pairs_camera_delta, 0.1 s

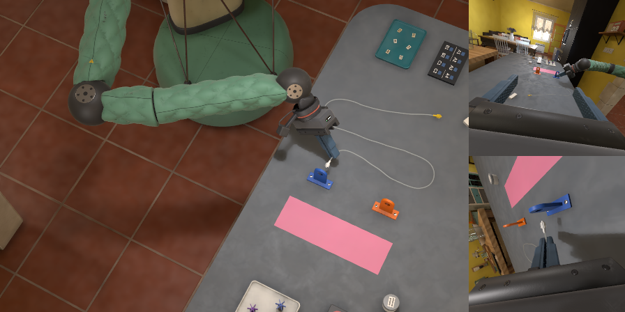R 248 -9 1968, 50 78 37, -57 -3 82, 2. L 590 -408 1945, -49 82 -30, -87 -42 27, 110. Camera 1826, -6 -44 -90

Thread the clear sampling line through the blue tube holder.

R: position x=-6 y=-3 z=+0 rotation rx=-2.2 ry=-3.4 rz=-1.7 grip=+2 | L: position x=+0 y=+0 z=+0 rotation rx=+0.0 ry=+0.1 rz=-0.1
